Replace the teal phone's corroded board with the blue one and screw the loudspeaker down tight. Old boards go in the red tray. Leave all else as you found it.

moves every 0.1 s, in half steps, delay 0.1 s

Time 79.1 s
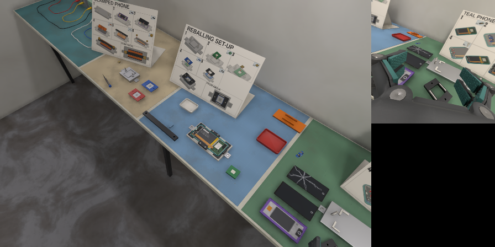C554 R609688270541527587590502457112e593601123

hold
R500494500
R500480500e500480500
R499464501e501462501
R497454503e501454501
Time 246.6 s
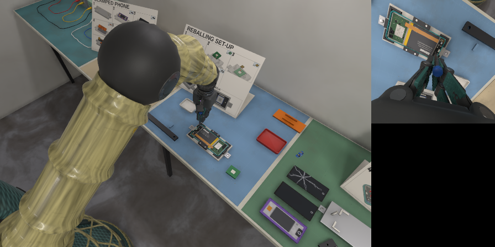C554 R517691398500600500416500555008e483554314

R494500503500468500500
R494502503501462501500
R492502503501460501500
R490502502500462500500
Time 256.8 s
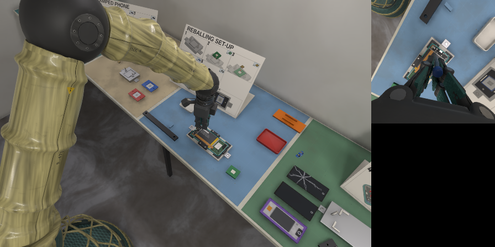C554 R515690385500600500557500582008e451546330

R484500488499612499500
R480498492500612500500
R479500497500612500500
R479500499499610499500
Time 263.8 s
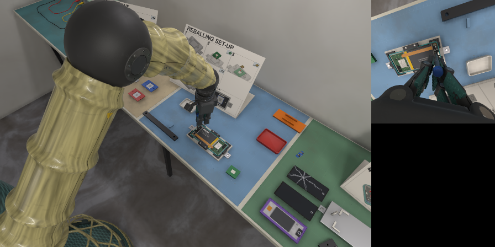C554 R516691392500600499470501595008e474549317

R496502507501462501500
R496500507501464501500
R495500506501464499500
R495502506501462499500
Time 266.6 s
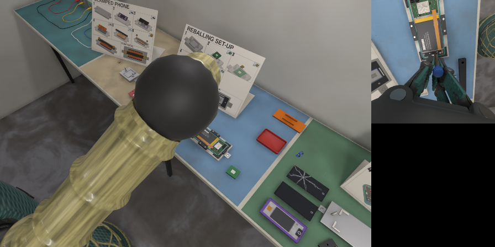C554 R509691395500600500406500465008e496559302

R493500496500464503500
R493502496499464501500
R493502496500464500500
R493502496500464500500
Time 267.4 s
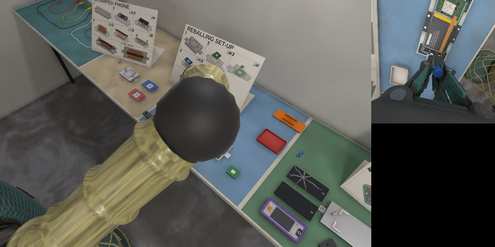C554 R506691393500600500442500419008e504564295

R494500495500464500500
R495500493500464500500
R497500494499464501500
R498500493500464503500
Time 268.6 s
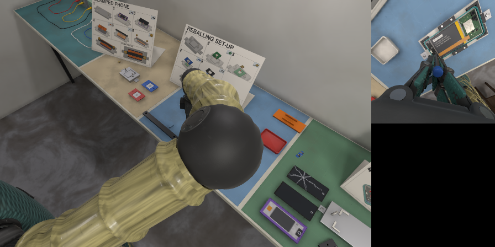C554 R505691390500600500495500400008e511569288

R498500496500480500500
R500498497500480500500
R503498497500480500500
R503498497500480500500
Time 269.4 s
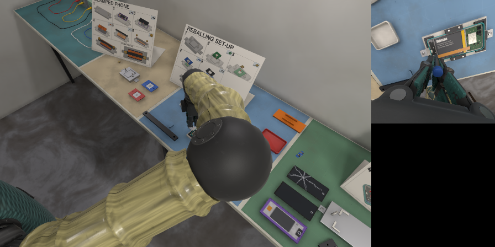C554 R506690389500600500523500403008e514572285

R503498500500494500500
R501496501
R500494503500506500500
R497496506500544500500
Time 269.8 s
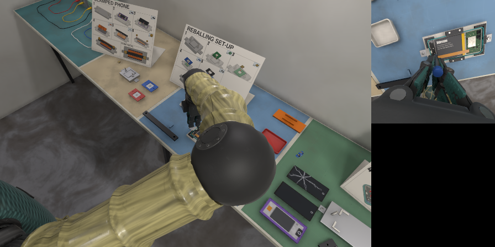C554 R507690389500600500527500404008e515573285

R496498510500582500500
R496498513499598499500e459462536
R502498513499602499500e456462536
R506500511499602499500e455462537
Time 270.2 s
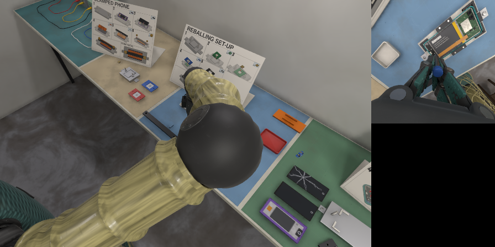C554 R507690391500600500468500405008e507565292

R509498508500602500500e453462536
R510498507501602499500e451464536
R513498504500602497500e449466537
R514498499499602499500
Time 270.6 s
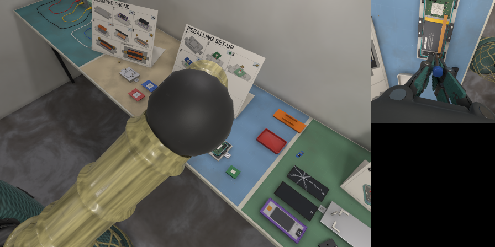C554 R509690393500600500411500455008e496557300

R517498496500602500500
R517498494500602500500
R515498489499602499500
R514500485499602499500
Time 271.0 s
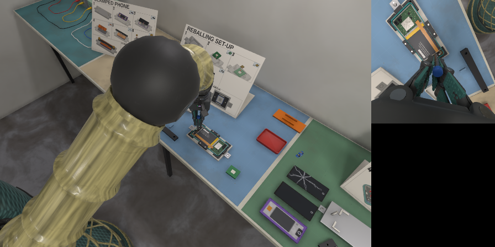C554 R513690392500600500405500530008e484551308

R512500484499600499500e447480530
R510500480499602499500e447482530
R509500478500596500500e446482532
R504498487500558500500e465488520
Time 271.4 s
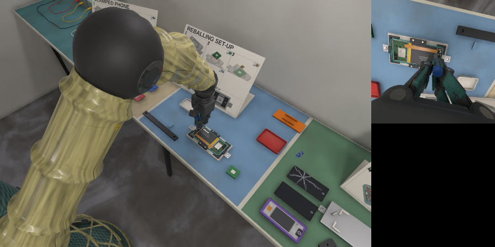C554 R515690388500600500452500588008e473547315

R501498496499520499500
R501500499
hold
hold
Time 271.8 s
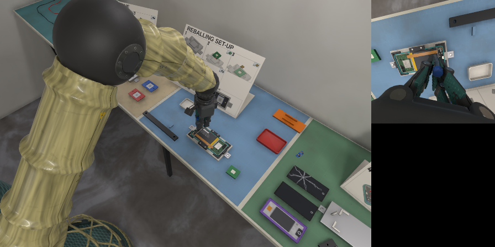C554 R516690387500600499468501595008e471546316

hold
hold
hold
R499498499501506501500
R501498496501544501500
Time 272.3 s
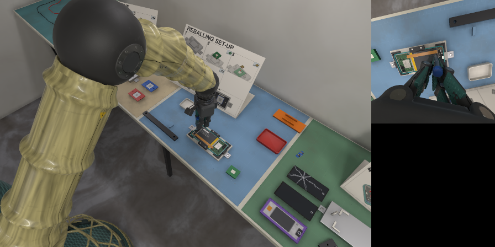C554 R516690387500600499468501595008e471546316

R505500491500584500500
R502500491499602499500
R497498492499604499500
R495498490499604499500
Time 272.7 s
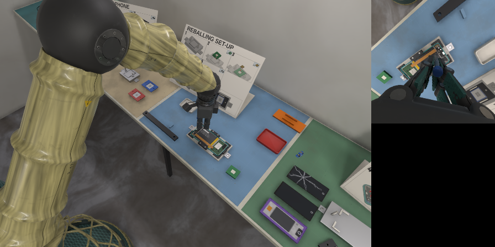C554 R516690385500600500529500596008e458546325

R493500493499602499500e435506547
R489500498500602500500e434510545
R486498498500604500500e430514550
R485498502499604499500e424520553
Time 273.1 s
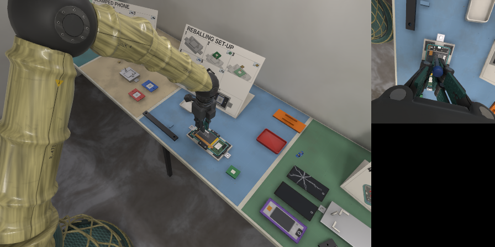C554 R515690384500600500588500548008e444548336

R483500506499604499500e424528555
R482502511499604499500
R482500513500602500500
R485500516500596500500
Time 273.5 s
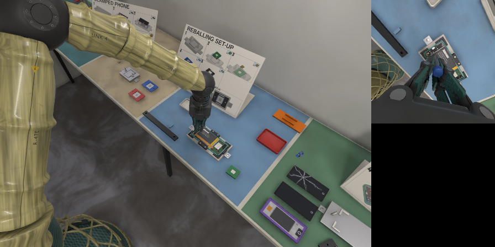C554 R511690386500600500596500471008e427555347

R489500517499590499500e463524528
R492500514499564499500e485510511
R497498506501528499500e494502503
hold
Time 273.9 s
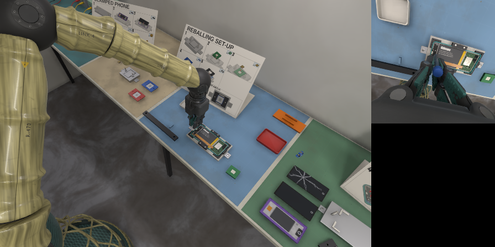C554 R509690389500600499568500426008e422558351

R497500500500500500500
hold
R500500500
hold
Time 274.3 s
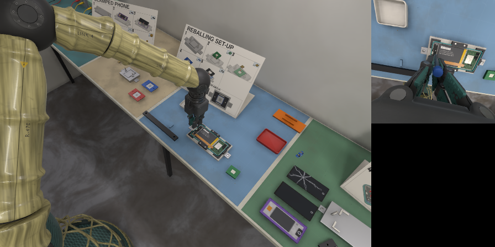C554 R509690389500600500565500424008e422558352

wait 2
R501498501
R504498504
hold
R501500501
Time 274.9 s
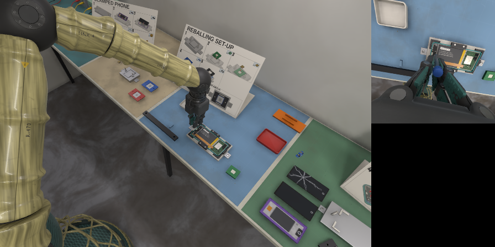C554 R509690389500600500565500424008e422558352

hold
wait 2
R500502500
R499504499
hold
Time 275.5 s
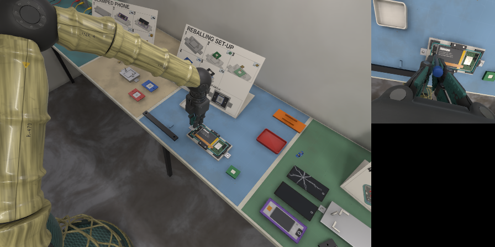C554 R509690389500600500565500424008e423559352

hold
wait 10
R501500501
hold
hold
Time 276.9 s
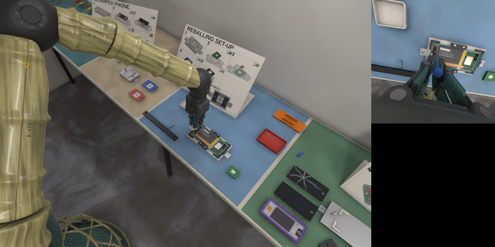C554 R510691389500600500566500424008e423559352

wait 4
R497498500
hold
hold
R500500500
hold
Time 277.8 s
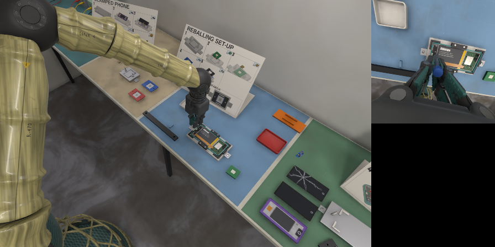C554 R509691389500600500565500424008e423559352

hold
hold
R501500499500492500500
R503502497500476500500
R504502496500466500500
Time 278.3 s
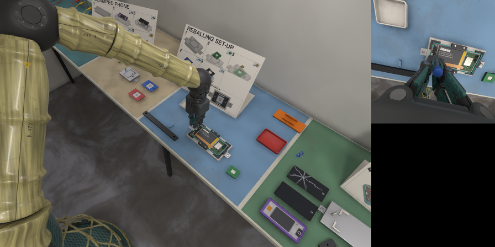C554 R510691389500600500571500430008e424558351

R505502494501462501500
R507500495501460501500
R506500497500460500500
R506500497500462500500
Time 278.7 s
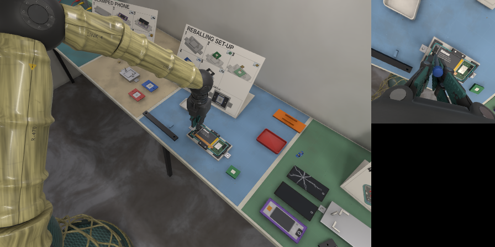C554 R511691388500600500589500454008e430555347

R504500496500462500500
R507500495500460500500
R508500497500462500500
R510500498500462500500
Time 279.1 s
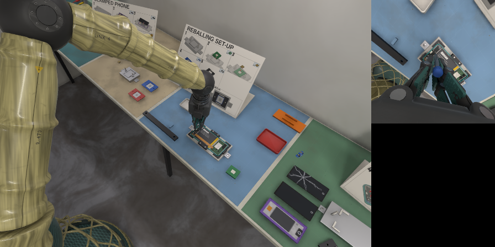C554 R513691388500600500598500482008e436552343

R508500500500462500500
R508500500500462500500
R509500502500462500500
R509502502500460500500
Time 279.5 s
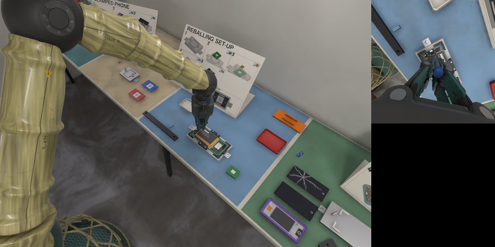C554 R515691388500600500599500511008e442550339

R506502503500460500500
R506502503500462500500
R506500503500462500500
R506502503500462500500
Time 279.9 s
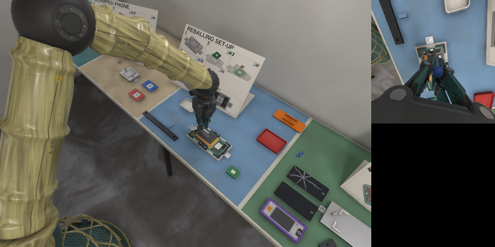C554 R516691388500600500593500536008e447550336

R506502503501462499500
R507502504501462499500
R506500505500462500500
R506500505500462500500
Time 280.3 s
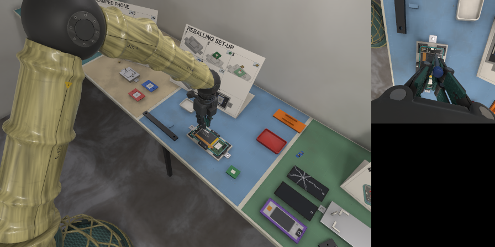C554 R518691389500600500576500564008e454549332

R505502507500462500500
R505502507500460500500
R505500507500460500500
R503500506501462499500
